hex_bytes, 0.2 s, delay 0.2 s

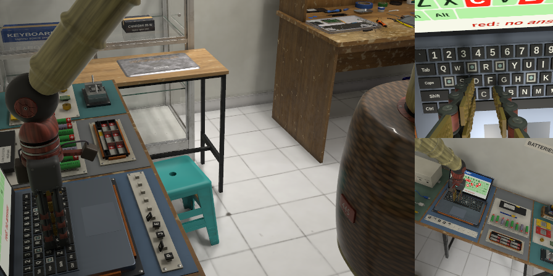R -282 590 718, 0 100 0, -32 0 95, 25. Base. Camera 628, 0 47 88, 100 -1 0

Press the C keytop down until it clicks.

800800800800800800DF1800800800
